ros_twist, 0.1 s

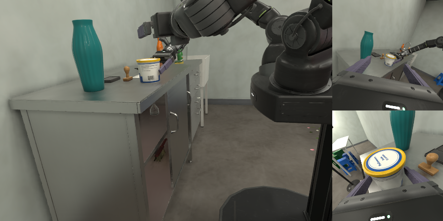R 631 -139 955, 33 82 -46, 93 -38 0, 109. L 439 259 1116, 58 -81 -7, -81 -58 4, 110. Camera 251 861 1092, 29 -90 -31, -96 -28 -7

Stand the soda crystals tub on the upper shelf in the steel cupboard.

right_twist: {linear: {x: 0.027, y: 0.060, z: -0.035}, angular: {x: -0.04, y: 0.02, z: -0.03}}
right_gripper: {position: 0.109}
left_twist: {linear: {x: 0.000, y: 0.000, z: 0.000}, angular: {x: 0.00, y: 0.00, z: 0.00}}
left_gripper: {position: 0.110}
